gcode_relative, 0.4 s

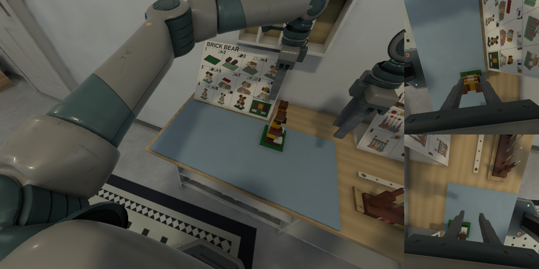R 643 -206 190, 0 0 -100, -100 -2 0, 44. L 700 19 228, 1 0 -100, 100 1 1, 48. Camera 127 33 576, 59 29 -75, 43 -90 0

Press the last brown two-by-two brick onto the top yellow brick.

T1 G91 G1 X0.0 Y0.3 Z0.1
T2 G91 G1 X-24.5 Y48.8 Z12.4
